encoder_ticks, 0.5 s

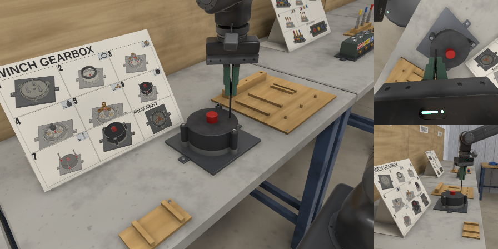R joints -6 13 100 -2 66 58, 427 -33 165, 1 -2 -100, 78 62 0, 4. Torso joints 470. Camera 85 465 464, 59 -59 -55, -73 -68 -6
1981,2192,3188,2031,2804,2709,4,470

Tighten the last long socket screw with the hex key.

2026,2225,3146,2050,2799,1931,0,470
